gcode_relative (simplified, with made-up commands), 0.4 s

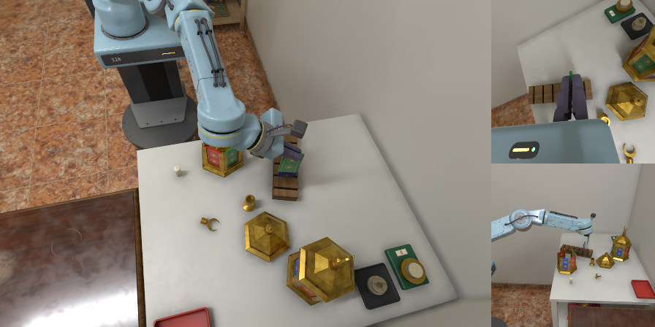R 771 381 203, 22 80 -56, 96 -26 -1, 3. Camera 1030 180 707, -45 15 -88, 24 97 5

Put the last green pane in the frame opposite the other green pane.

G91 G1 X-71.0 Y-55.8 Z15.9 A0.0 B-0.3 C14.4 S0.0
